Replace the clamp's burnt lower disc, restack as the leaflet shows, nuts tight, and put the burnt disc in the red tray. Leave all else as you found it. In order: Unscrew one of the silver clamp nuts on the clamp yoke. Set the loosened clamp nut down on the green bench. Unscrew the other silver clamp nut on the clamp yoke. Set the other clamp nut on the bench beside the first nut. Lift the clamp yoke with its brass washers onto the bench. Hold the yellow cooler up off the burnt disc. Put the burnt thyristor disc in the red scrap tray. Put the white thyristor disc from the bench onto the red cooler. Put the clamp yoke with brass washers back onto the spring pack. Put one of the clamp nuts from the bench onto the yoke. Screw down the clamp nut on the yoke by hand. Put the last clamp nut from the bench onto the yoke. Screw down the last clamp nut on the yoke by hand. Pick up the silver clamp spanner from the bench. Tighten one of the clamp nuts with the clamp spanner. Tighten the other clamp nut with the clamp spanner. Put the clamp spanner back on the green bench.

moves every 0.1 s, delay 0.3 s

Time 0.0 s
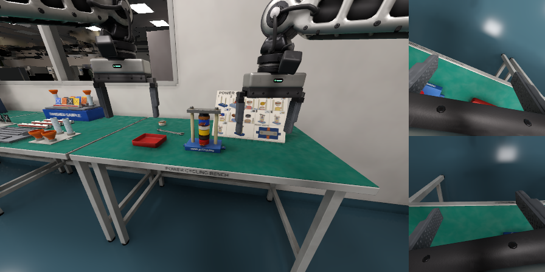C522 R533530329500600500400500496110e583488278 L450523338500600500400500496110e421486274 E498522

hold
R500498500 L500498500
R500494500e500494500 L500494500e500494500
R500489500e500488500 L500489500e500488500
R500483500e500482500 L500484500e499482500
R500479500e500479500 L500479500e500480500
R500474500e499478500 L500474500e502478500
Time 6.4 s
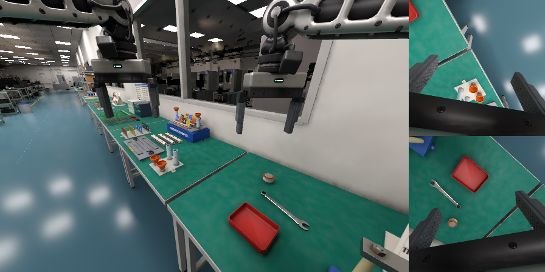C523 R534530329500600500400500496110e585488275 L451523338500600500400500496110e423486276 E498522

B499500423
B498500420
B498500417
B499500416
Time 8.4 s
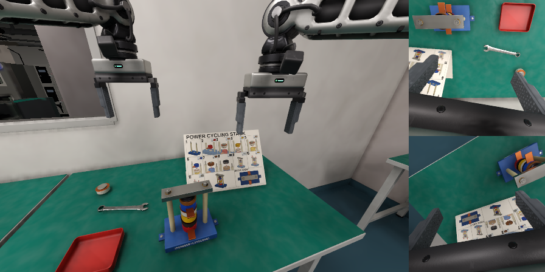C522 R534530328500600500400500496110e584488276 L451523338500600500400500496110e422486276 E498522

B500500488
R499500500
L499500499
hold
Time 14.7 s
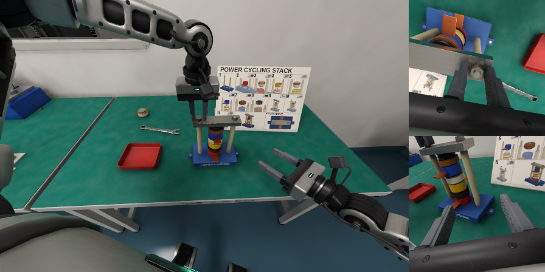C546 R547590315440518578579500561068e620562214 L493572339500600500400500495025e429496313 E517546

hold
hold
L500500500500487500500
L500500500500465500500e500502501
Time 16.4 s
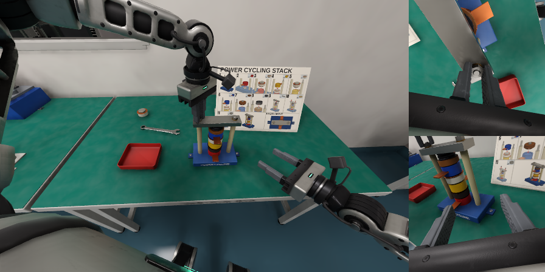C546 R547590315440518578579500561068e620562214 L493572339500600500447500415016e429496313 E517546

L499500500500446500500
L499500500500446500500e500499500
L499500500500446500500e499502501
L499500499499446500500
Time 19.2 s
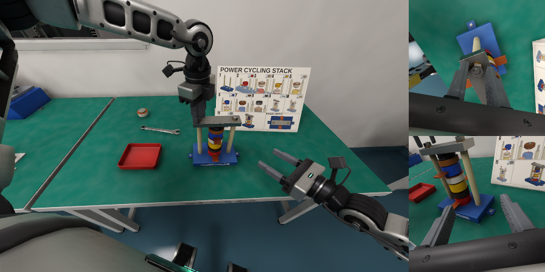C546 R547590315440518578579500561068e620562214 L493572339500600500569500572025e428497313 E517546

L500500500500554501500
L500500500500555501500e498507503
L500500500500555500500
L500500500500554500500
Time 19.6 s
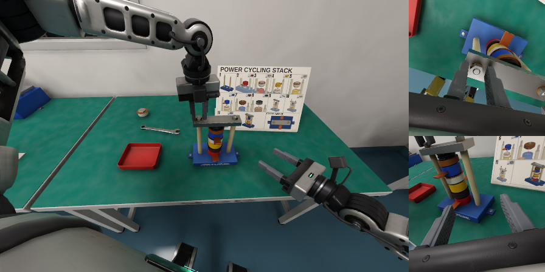C546 R547590315440518578579500561068e620561214 L493571339500600500600500500025e427501315 E517546

L500500500500554500500
L500500500500555500500e498506502
L500500500500555500500
L500500500500555500500
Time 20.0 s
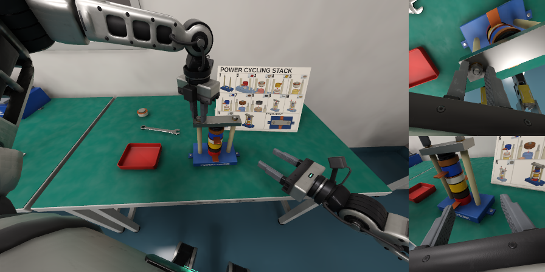C546 R547590315440518578579500561068e620562214 L493571339500600500569500428025e425505316 E517546

L500501500500554500500
L500500500500554500500e499505501
L500500500500555500500
L500500500500555500500
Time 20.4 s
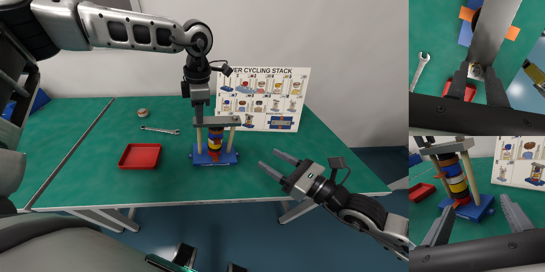C546 R547590315440518578579500561068e620562214 L493572339500600500496500400025e425508317 E517546

L500500500500554500500
L500500500500554500500e499504501
L500500500500555500500
L500500500500555500500
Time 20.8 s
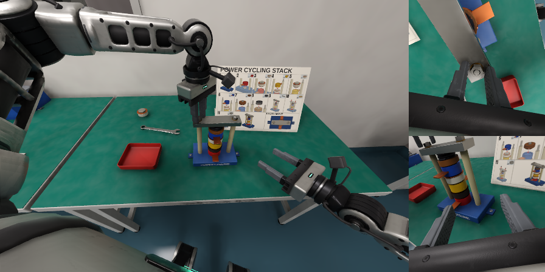C546 R547590315440518578579500561068e620562214 L493571339500600500425500434025e424511318 E517546

L500500500500554500500
L500500500501551500500e499502500
L500500500501532500500
L500500500500512500500
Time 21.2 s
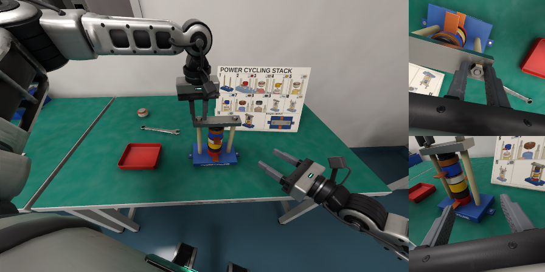C546 R547590315440518578579500561068e620562214 L493572339500600500400500508025e424514318 E517546

hold
L500500500500500500475
hold
hold
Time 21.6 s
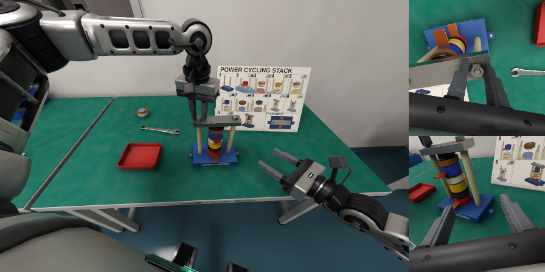C546 R547590315440518578579500561068e620562214 L493571339500600500407500537025e424513318 E517546

hold
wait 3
L500500500500496500500
L500500500500478500500
L500500500500458500500
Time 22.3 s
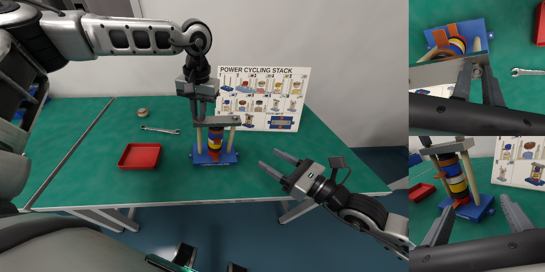C546 R547590315440518578579500561068e620562214 L493571339500600500407500537016e424513318 E517546

L500500500499448500500
L500500500499446500500e502494499
L500500500500446500500
L500500500500446500500
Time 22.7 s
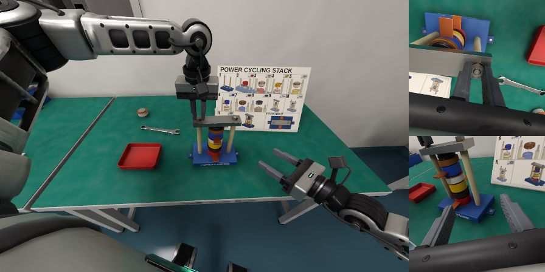C546 R547590315440518578579500561068e620562214 L493571339500600500401500486016e424513318 E517546

L500500500500446500500e501492498
L500500500500446500500
L500500500500446500500
L500500500500446500500
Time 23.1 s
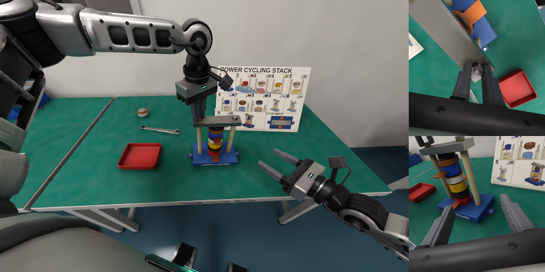C546 R547590315440518578579500561068e620562214 L493571339500600500441500419016e424510317 E517546

L500500500500446499500e501493498
L500500500500446499500
L500500500500446500500
L500500500500446500500
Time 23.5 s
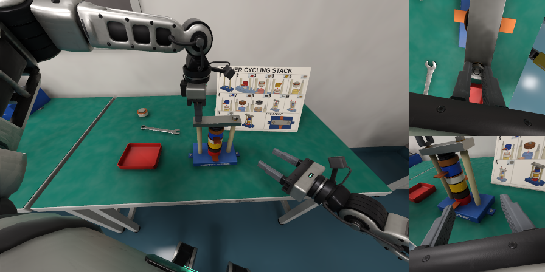C546 R547590315440518578579500561068e620562214 L493571339500600500516500401016e425507317 E517546

L500500500500446500500e503490497
L500500500500446500500
L500500500500446500500
L500500500500446500500
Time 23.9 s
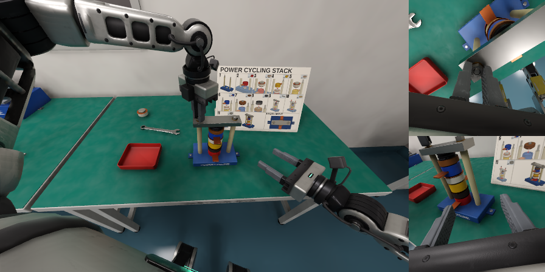C546 R547590315440518578579500561068e620562214 L493571339500600500582500443016e425504316 E517546

L500500500500446500500e504489496
L500500500500446499500
L500500500500446499500
L500500500500446500500
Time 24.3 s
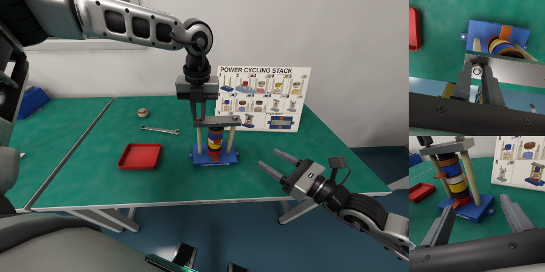C546 R547590315440518578579500561068e620562214 L493571339500600500598500518016e427500314 E517546

L500500500500446500500
L500500500500446500500e506488495
L500500500499446500500
L500500500500450500510
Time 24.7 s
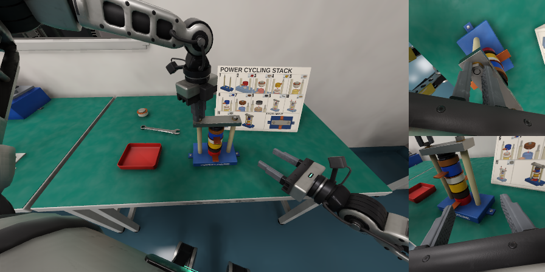C546 R547590315440518578579500561068e620562214 L493571339500600500555500583016e428496313 E517546

L500500500500468500509
hold
hold
L500500500500504500500
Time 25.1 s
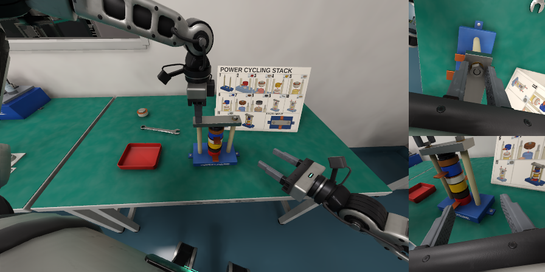C546 R547590315440518578579500561068e620562214 L493571339500600500492500600025e431492311 E517546

L500500500500522500500
L500500500500543500500
L500500500500553500500
L500501500500554500500e495509504
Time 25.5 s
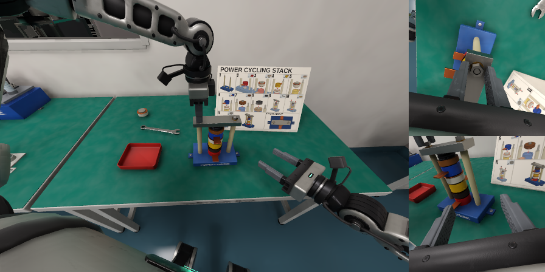C546 R547590315440518578579500561068e620562214 L493571339500600500504500600025e430493312 E517546

L500500500500554500500
L500500500500555500500
L500500501500555500500
L500500500500554500500
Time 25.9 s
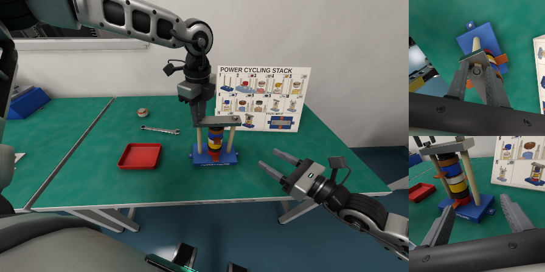C546 R547590315440518578579500561068e620562214 L493571339500600500573500568025e428497313 E517546

L500500500500554500500
L500500500501555500500e498506502
L500500500501555500500
L500500500500554500500
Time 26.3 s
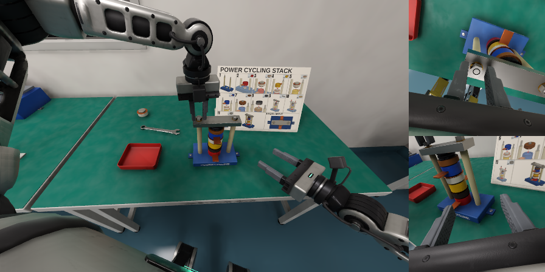C546 R547590315440518578579500561068e620562214 L493571339500600500600500494025e426502315 E517546

L499501500500554500500
L500500500500555500500
L500500500500555500500e500506502
L500500500500554500500
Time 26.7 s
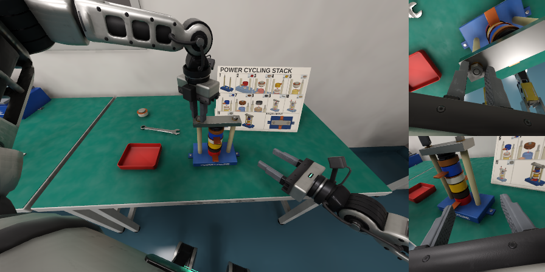C546 R547590315440518578579500561068e620562214 L493571339500600500565500424025e425506316 E517546

L500500500501554500500
L500500500501555500500
L500500500500555501500e500503501
L500500500500554501500
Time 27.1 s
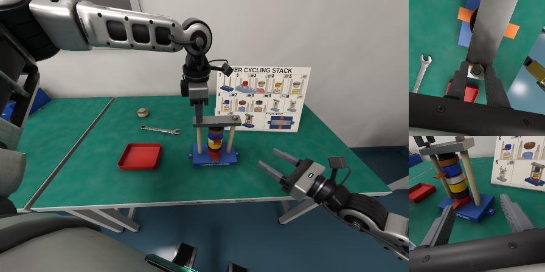C546 R547590315440518578579500561068e620562214 L493571339500600500490500400025e424509317 E517546

L500500500500554500500
L500500500500555500500
L500500500500555500500
L500500500500555500500e500503501
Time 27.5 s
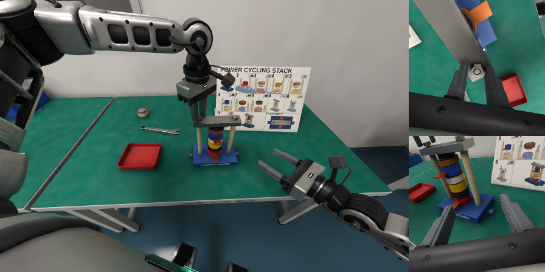C546 R547590315440518578579500561068e620562214 L493571339500600500422500438025e424511318 E517546

L500501500500554500500
L500500500500551500500
L500500500500532500500
L500500500500512500500
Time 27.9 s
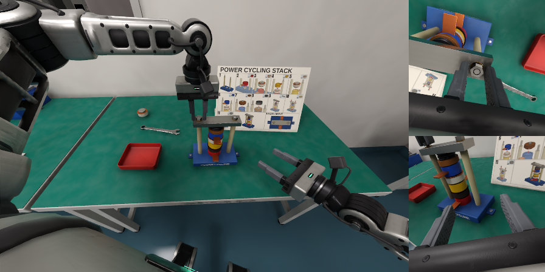C546 R547590315440518578579500561068e620562214 L493571339500600500401500514025e423513318 E517546

hold
L500500500500500500475
hold
hold
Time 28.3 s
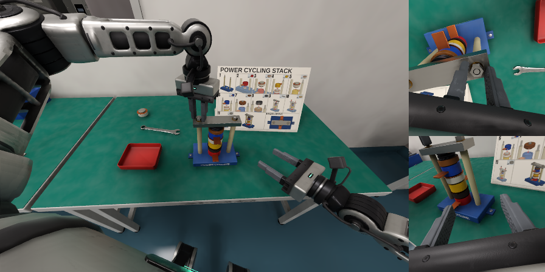C546 R547590315440518578579500561068e620562214 L493571339500600500409500542025e423514318 E517546

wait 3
L500500500500478500500
L500500500500455500500e502494499
L500500500500446500500
L500500500500446500500
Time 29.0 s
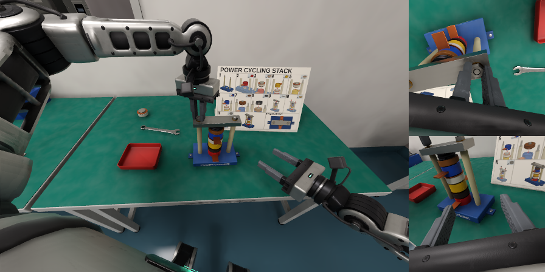C546 R547590315440518578579500561068e620562214 L493571339500600500408500539016e423514318 E517546

L500500500500446500500
L500500500500446500500e501492498
L500500500500445500500
L500500500500445500500
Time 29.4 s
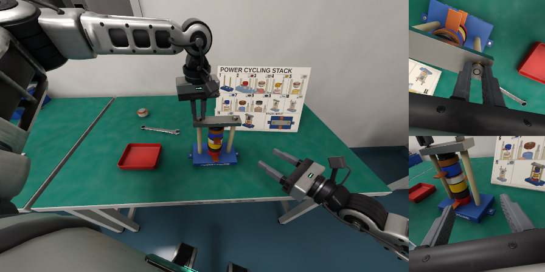C546 R547590315440518578579500561068e620562214 L493571339500600500407500462016e424512318 E517546

L500500500500446500500
L500500500500446499500e501492498
L500500500500446499500
L500500500500446500500
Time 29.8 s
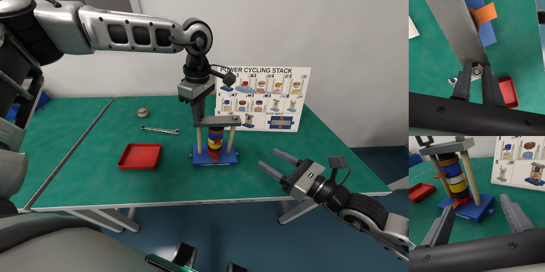C546 R547590315440518578579500561068e620562214 L493571339500600500463500407016e424509317 E517546

L500500500500445500500
L500500500500445500500e502491497
L500500500500446500500
L500500500500446500500
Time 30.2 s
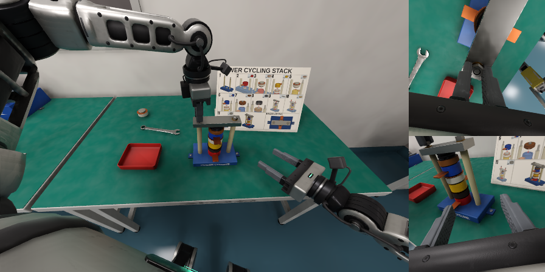C546 R547590315440518578579500561068e620562214 L493571339500600500541500409016e425506316 E517546

L500500500500445500500
L500500500500445499500e503491497
L500500500500446499500
L500500500500446500500
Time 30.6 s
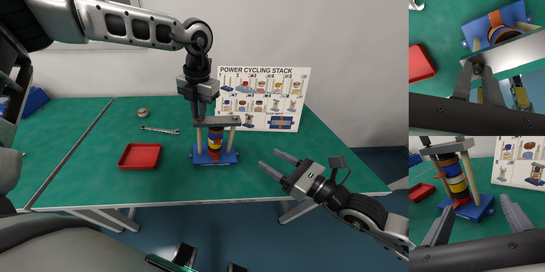C546 R547590315440518578579500561068e620562214 L493571339500600500594500466016e426503315 E517546

L500500500500446500500e505489496
L500500500500446500500
L500500500500446500500
L500500500499445499500
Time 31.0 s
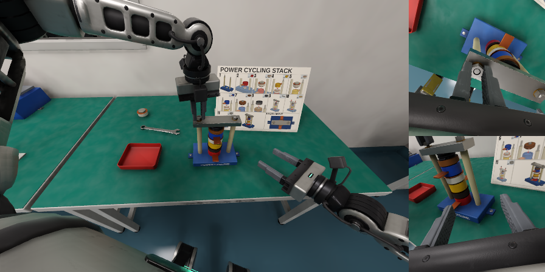C546 R547590315440518578579500561068e620562214 L493571339500600500590500544016e427499314 E517546

L500500500500445499500
L500500500500449500510e507488495
L500500500500468500509
L500500500500492500500
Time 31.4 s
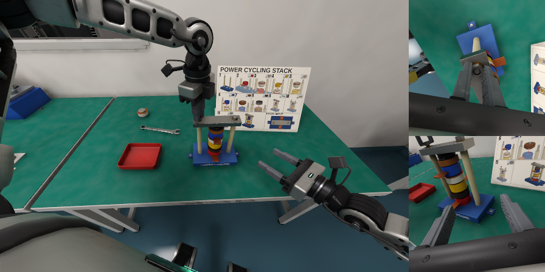C546 R547590315440518578579500561068e620562214 L493571339500600500530500595016e429495312 E517546

L500500500500521500500
L500500500500543500500
L500500501500553500500
L500500500500554500500
